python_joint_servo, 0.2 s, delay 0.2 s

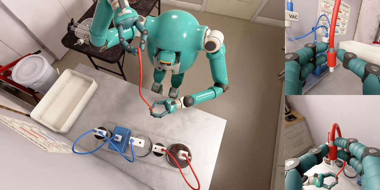R joints 110 44 -13 102 73 -98 125, 443 -29 639, 68 63 -37, 68 -73 -1, 8, tips 0 -13 145, 12 11 146, -12 13 146. L joints 28 36 -27 115 74 -11 64, 507 33 197, 62 -77 15, -79 -61 9, 13, tips 0 15 146, 12 -15 147, -12 -16 147. Torso joints 469. Base. Camera 746 148 1006, -35 -24 -90, -37 92 -10
right.servo_j([1.923, 0.761, -0.225, 1.776, 1.272, -1.707, 2.175])
right.gripper.move(0.008)
right.move_thumb(0.000, -0.013, 0.145)
right.move_index(0.012, 0.011, 0.146)
right.move_middle(-0.012, 0.013, 0.146)
left.servo_j([0.485, 0.631, -0.465, 2.008, 1.285, -0.192, 1.118])
left.gripper.move(0.013)
left.move_thumb(0.000, 0.015, 0.146)
left.move_index(0.012, -0.015, 0.147)
left.move_middle(-0.012, -0.016, 0.147)
torso.move(0.469)
base.move(0.000, 0.000, 0.000)

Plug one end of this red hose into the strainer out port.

right.gripper.move(0.000)
right.move_thumb(0.000, 0.007, 0.135)
right.move_index(0.012, -0.005, 0.140)
right.move_middle(-0.012, -0.003, 0.140)
left.gripper.move(0.000)
left.move_thumb(0.000, 0.003, 0.142)
left.move_index(0.012, -0.006, 0.144)
left.move_middle(-0.012, -0.007, 0.145)
